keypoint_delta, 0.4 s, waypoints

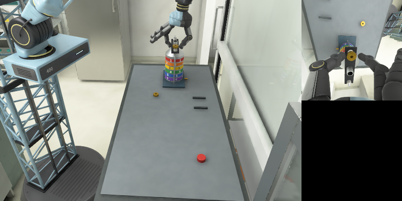R 125 520 1267, -13 99 1, -99 -13 5, 36, tips 0 -30 176, 30 124 157, 0 29 179, -30 125 156. Base. Camera 787, -1 57 82, 100 1 0

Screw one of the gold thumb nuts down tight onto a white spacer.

R500501506502500513500499466i500501499m500500500r500500500 B500500500
